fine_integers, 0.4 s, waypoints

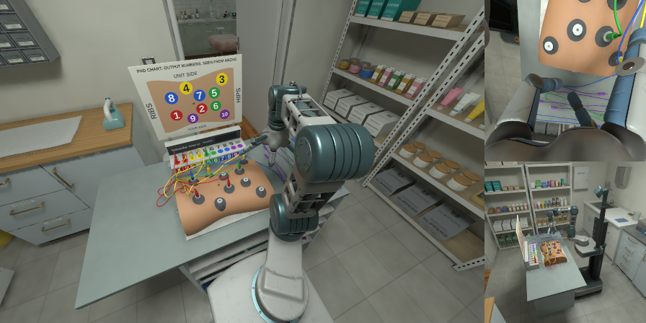R 436 -167 1071, 0 0 -100, 83 -56 0, 20, tips 0 -20 158, 124 0 138, 0 19 158, -124 0 138. Base. Camera 15 132 1569, 65 -27 -71, -38 -93 0
43616,-16737,107090,-27720,-14706,38,1987,0,-1969,15782,12429,0,13785,0,1918,15761,-12426,0,13772,0,0,0

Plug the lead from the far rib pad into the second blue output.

42495,-19504,104525,-21880,-22488,48,1973,0,-1963,15784,12370,0,13827,0,1950,15777,-12501,0,13702,-1,0,-4
